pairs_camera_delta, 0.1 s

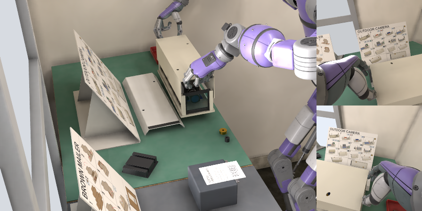R 47 -272 1986, 13 98 12, -99 13 -5, 52, tips 15 13 124, 24 80 125, 7 81 125, -10 41 66. L 134 -81 1669, -7 57 82, 93 -26 25, 52, tips 15 -13 124, 24 -80 125, 6 -81 125, -10 -40 67. Base. Camera 959, -6 -85 -53

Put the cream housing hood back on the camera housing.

R: position x=+1 y=+7 z=-2 rotation rx=-0.4 ry=+0.0 rz=+0.1 grip=+1 thumb thumb_x=+9 thumb_y=-1 thumb_z=+0 index index_x=+1 index_y=+0 index_z=+0 ring ring_x=+0 ring_y=+0 ring_z=-1 | L: position x=+0 y=+0 z=+6 rotation rx=+0.3 ry=-0.2 rz=+0.1 grip=+1 thumb thumb_x=+12 thumb_y=+1 thumb_z=+0 index index_x=+1 index_y=+1 index_z=+0 ring ring_x=+0 ring_y=+0 ring_z=+0 | base forward=+0 left=+0 turn_left=+0.0
